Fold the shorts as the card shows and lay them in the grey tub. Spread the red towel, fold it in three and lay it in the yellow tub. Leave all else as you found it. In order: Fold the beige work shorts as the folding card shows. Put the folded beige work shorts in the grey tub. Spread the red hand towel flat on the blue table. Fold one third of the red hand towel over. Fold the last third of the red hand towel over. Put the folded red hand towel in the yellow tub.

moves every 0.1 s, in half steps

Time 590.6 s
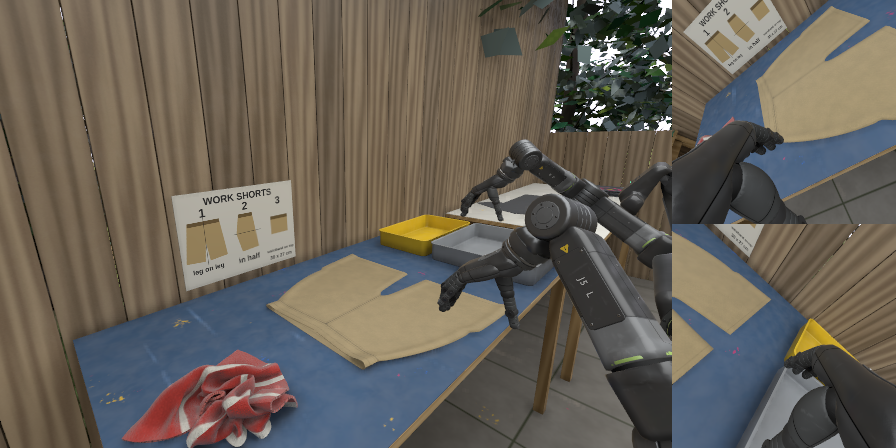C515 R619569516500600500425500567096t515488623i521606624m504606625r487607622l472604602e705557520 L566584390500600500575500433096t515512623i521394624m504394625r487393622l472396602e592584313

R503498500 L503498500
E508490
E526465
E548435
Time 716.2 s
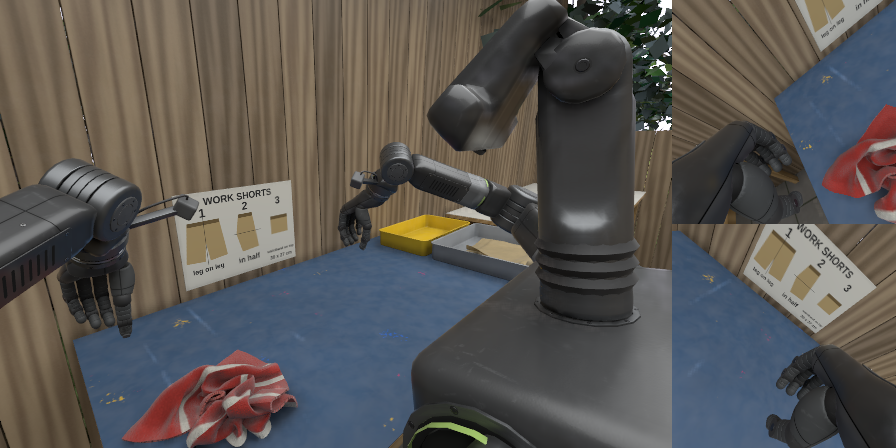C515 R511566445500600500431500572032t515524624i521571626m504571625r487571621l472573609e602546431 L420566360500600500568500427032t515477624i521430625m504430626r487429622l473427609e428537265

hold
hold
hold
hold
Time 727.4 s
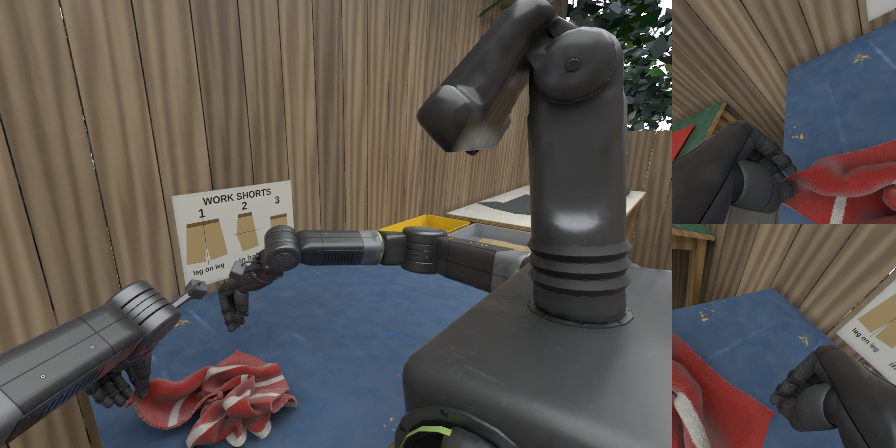C515 R442602413488599493413493548000t512548622i521548625m503550625r487549621l473552609e547563422 L415602368498599514589508455001t515464625i522447626m503450627r487453621l473451609e425552271

R503480498501500502500l500501500 L503482501
Rt501497500i501501500m500501500 L503490501
Rt500496500i501502501
Ri501502501
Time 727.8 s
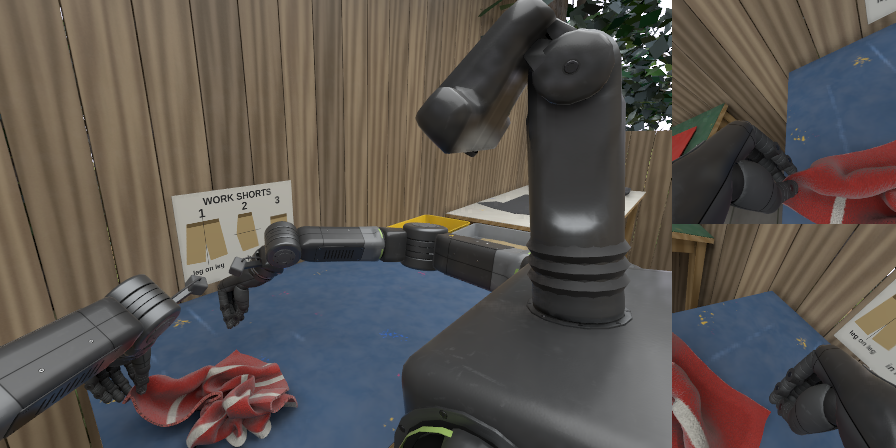C515 R442599412487599493413492548000t513547621i523548625m503550625r487551621l473553609e548561422 L415600368498599514589509455001t515464625i522446626m503450627r487453621l473451609e425551271

R504498499i501502501
Rt499497501m499501501
Rt499497501
R503500501t499494501i501504501m499504501r500503501l499503500
R502502499t499482502i502515503m498514502r500510501l498512501
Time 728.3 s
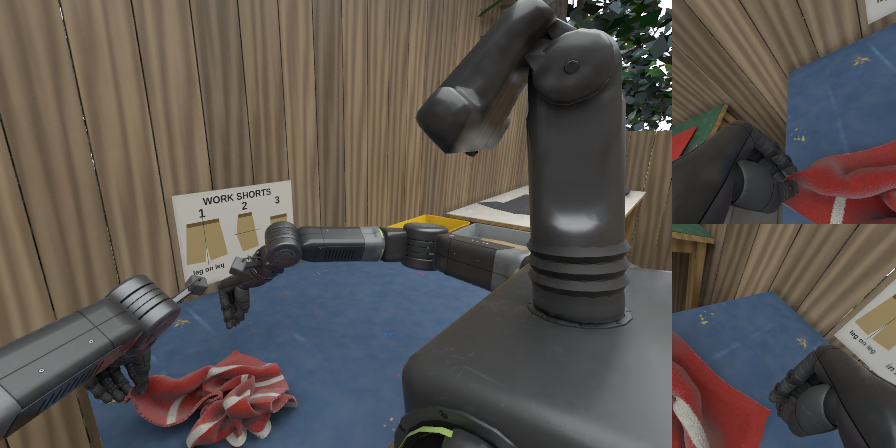C515 R443599412487599493413492548000t513545621i524550626m502551626r487551622l473553609e548562422 L415600368498599514589509455001t515464625i522446626m503450627r487453621l473451609e425551271

R503506498502502499500t499471502i501527502m499526502r500521501l498522501
R504508495503502498500t500471501i500529501m499526501r500523500l500524500
R504512495504500495500t501481500i498520498m500514499l501517499
R504516495504500495500t502492500m502508498r500510499l502510499
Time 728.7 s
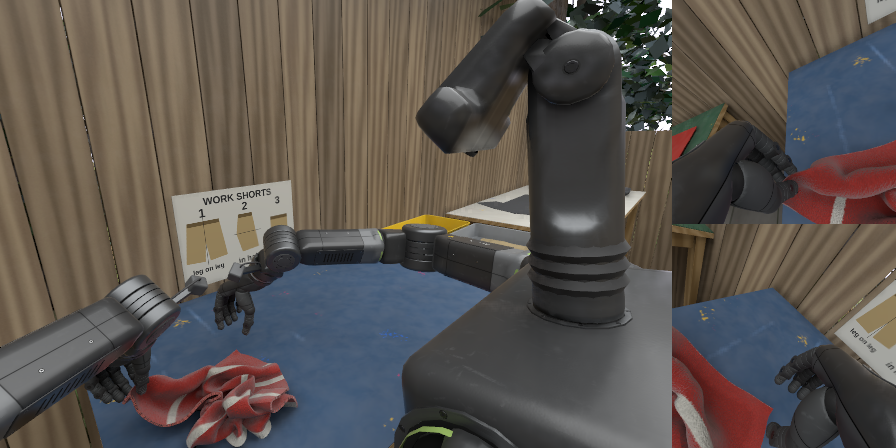C515 R443602412489599495413493549049t512514623i524578627m501578627r487575622l471578610e547562421 L415600368498599514589509455001t515464625i522446626m503450627r487453621l473451609e425551271

R504520495504502495500i498503499r500506499
R504520495504502495500t501500501m502502499
R504518495504502495500
R504518495504502495500i499499499m501500500
